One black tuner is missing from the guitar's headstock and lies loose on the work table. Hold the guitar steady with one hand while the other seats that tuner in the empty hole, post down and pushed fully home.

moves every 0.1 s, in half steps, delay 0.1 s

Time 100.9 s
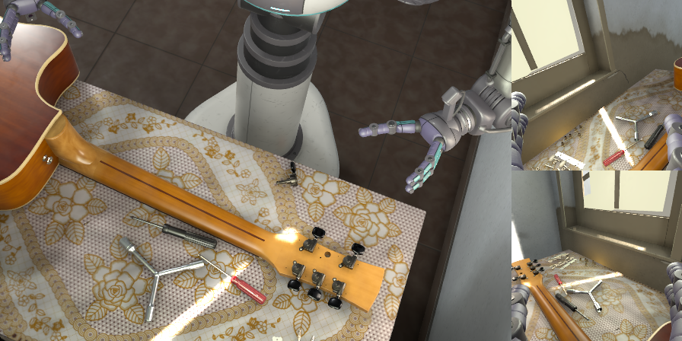C565 R435669376541507409409495458083t500450596i508549597m492549597e431665469 L549662332412507453457531585083t500550596i508451597m492451597e578605364

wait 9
R500500500501498502500
R504502499500492507500t500504500i500496500m500496500 L498506497503496501500t500496500i500504500m500504500
R512504499501484516500t500507500i500493500m500493500 L496512493506492501500t500493500i500507500m500507500
R518506498502474525500t500510497i500490497m500490497 L496518491507488500500t500490500i500510500m500510500
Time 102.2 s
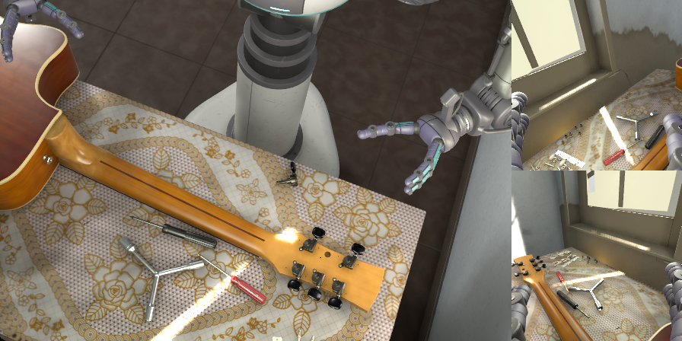C565 R436670376545509411411491454083t500452596i508547597m492547597e430665468 L548662331413507452456529585083t500548596i508453597m492453597e578605364

R522506497502468532500t500511493i500490493m500490493 L494522487509486499500t500489500i500511500m500511500
R526508495502464535500t500509492i500489491m500489491 L491524487510484501500t500490500i500511500m500511500
R527510497503460537500t500509491i500490490m500490490 L493528486513482501500t500492500i500511500m500511500
R528510496500458536500t500509493i500490493m500490493 L491532482514480500500i500511500m500511500
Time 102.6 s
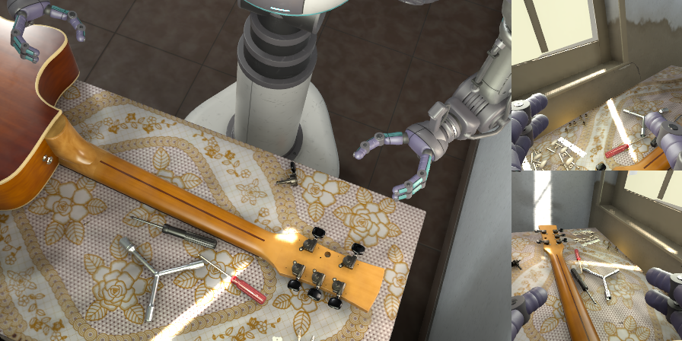C565 R441672376562524425430473434057t500465590i508533591m492533591e426661463 L547668328419511443446523581059t500536596i508465597m492465597e577607361

R530510494496458534500t500510495i500490496m500490496 L489534481513478498500t500495500i500511500m500511500
R528514496492456532500t500508497i500490498m500490498 L492534481515478497500t500495500i500510500m500510500
R529514497489456531500t500508499i500490499m500490499 L492534481516478494500t500493500i500505500m500505500
R530514494489456531500t500508500i500495500m500495500 L492532481517478493500t500492500i500504500m500504500
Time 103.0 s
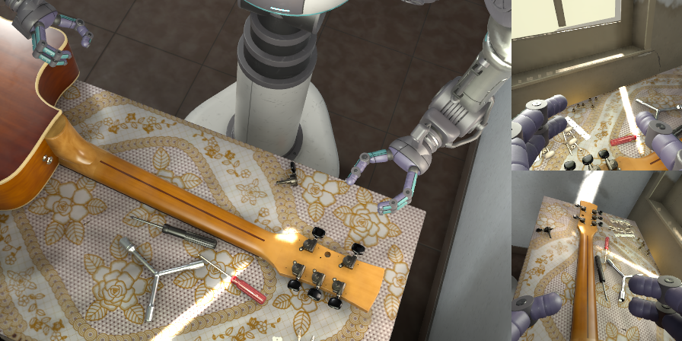C565 R447675375575539447464456418035t500475584i508521585m492521585e421655454 L545675324429519432434515573042t500530596i508477597m492477597e576611357

R530514494488454529500t500504501i500495500m500495500 L493532483516478492500t500494500i500501500m500501500
R532516493486454526500t500501500 L494530484515480490500t500491498i500510498m500510498
R533518495484454523500t500501500 L496528486517482489500t500499500i500501500m500501500
R533518495484454523500t500503500 L497528492518482488500t500497499i500502499m500502499
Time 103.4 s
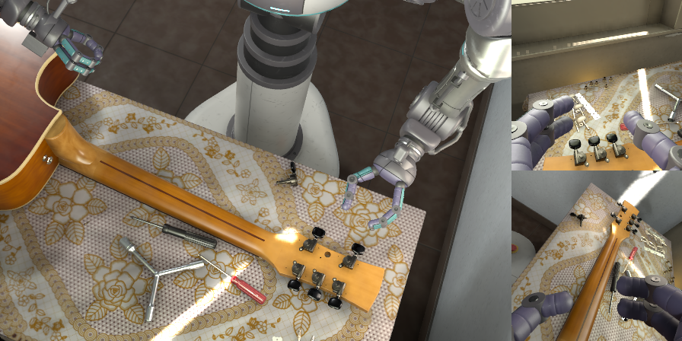C565 R454678374580552469505444417024t500480584i508516585m492516585e418648443 L544682320443533425424512564028t500521596i508482596m492482596e571613354

R532518493481454522500t500501499i500498499m500498499 L498526497520484487500t500500501i500496500m500496500
R532518493480452521500t500507497i500494498m500494498 L498522501520488487500
R533520492481452518500t500502500i500501500m500501500 L497520507522490486500
R535522491478452514500i500501501m500501501 L496518515524492489500
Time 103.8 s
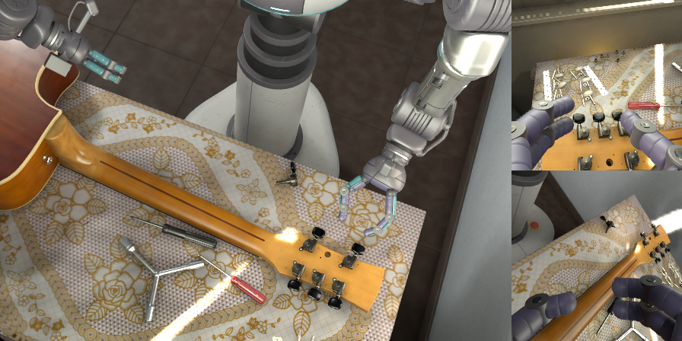C565 R461683373577562490542438434017t500484583i508513584m492513584e418643431 L543688320455549426418511557029t500521596i508480596m492480596e565612354

R536522493478452514500i500503501m500503501 L493514522526496492500
R536522493477452513500 L491510523527500497500
R536522493476452511500 L490506521527502501500
R537524490478452510500 L489506519528502503500
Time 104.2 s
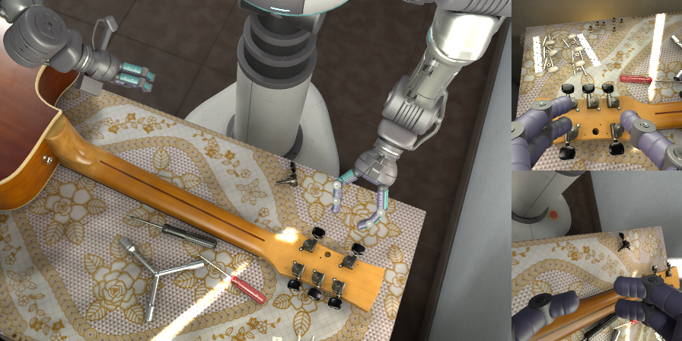C565 R469688371571570507568435466020t500484584i508515585m492515585e420640419 L542692324459565436418504557030t500521597i508480596m492480596e561609357

R537524490477452508500 L489504519528502506500
R538526492476452507500e522510450 L489504517527502508500
R539526491476452507500e523514451 L489504517527504508500
R541526490476452507500 L490504514526504509500
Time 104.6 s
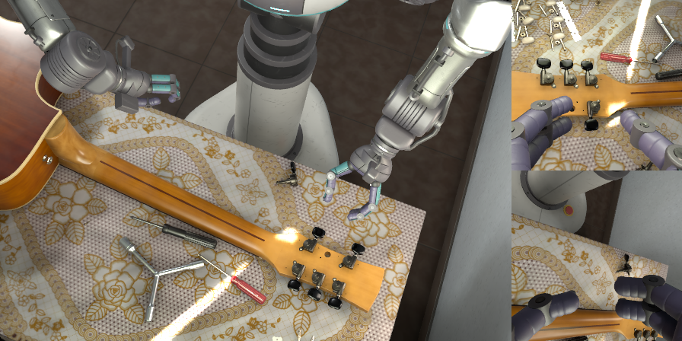C565 R476693369563576517577436500020t500484584i508515585m492515585e425641408 L540693328456575450418490557030t500521597i508479596m492479596e567607359

R543528488474452505500 L491504511525502512500
R543530488475450502500 L491504511526502514500
R544530487475450502500 L489504509525502512500
R546530486473452503500 L491504508523502513500
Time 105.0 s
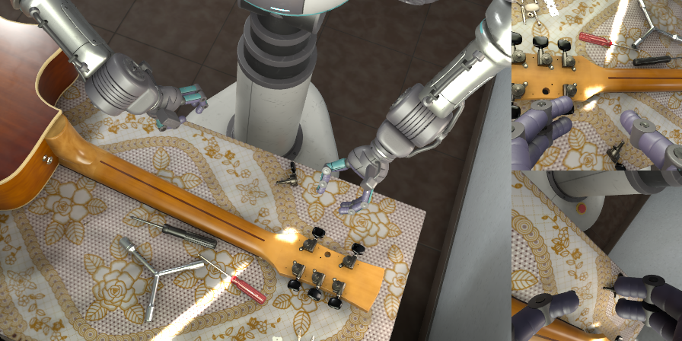C565 R486700366551583525570444545020t500484584i508515585m492515585e431643397 L537694331448579468422470555030t500521597i508479596m492479596e579610359

R546532486473454503500 L493504507522502514500
R549532484472454502500 L494504506521502513500
R551534483474452501500 L493504504519500511500
R553534482472452502500 L493504504517500511500
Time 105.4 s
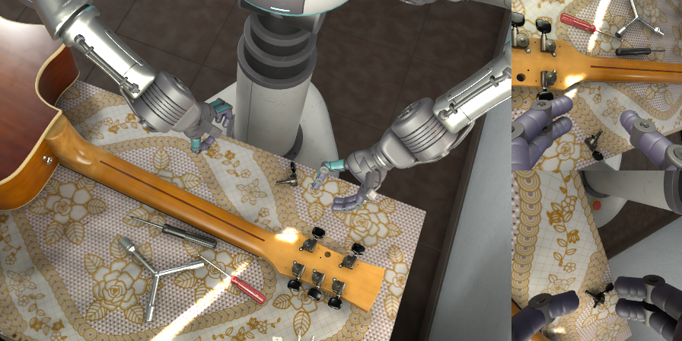C565 R497708363540589523548458577020t500484584i508515585m492515585e440646387 L535695333440578482426454549030t500521597i508479596m492479596e592619358

R554534481471454503500 L496502505517500511500
R559534480472456504500e558522468 L496502505515500512500
R559534480472458504500 L495504503514500510500
R556532480473462506500 L497504502512500507500
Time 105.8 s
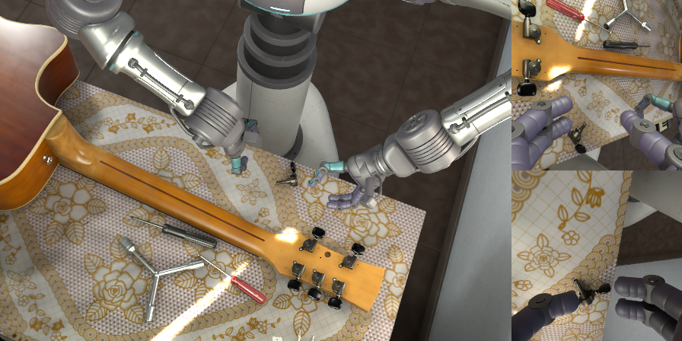C565 R509716358530594516518478596020t500484584i508515585m492515585e453650379 L534696334434574491430443543030t500521597i508479596m492479596e600627358

R552528480476466507500 L497502502510500508500
R546524482479474504500 L497500502509500506500e517528503
R538520485482480505500 L497500502508500504500
R530514487486484504500 L498500501508500504500
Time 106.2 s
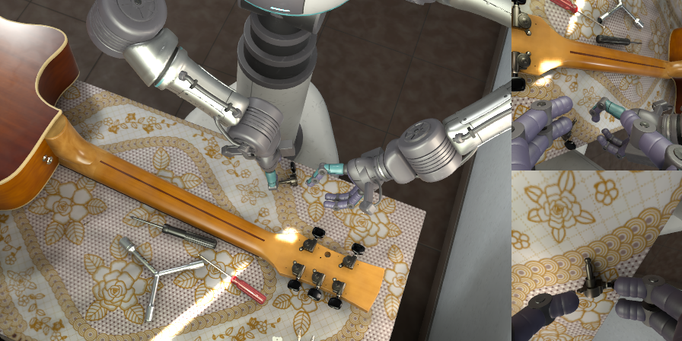C565 R519721354524597507497494600020t500484584i508515585m492515585e466654375 L533696334430572496433437539030t500521597i508479596m492479596e603634358

R522510490491488504500 L498500501505500504500
R511506495494494502500
hold
R501498502500500500500
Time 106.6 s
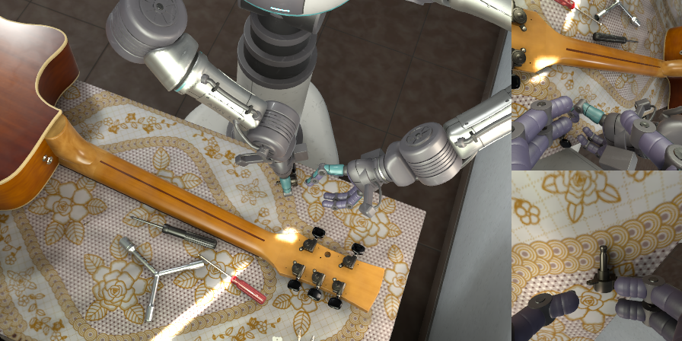C565 R524724352521598501488502599020t500484584i508515585m492515585e472655374 L533696335429570499434434536030t500521597i508479596m492479596e604636358

hold
R500500500t500501500i500499500m500499500
R497510502
R498520504
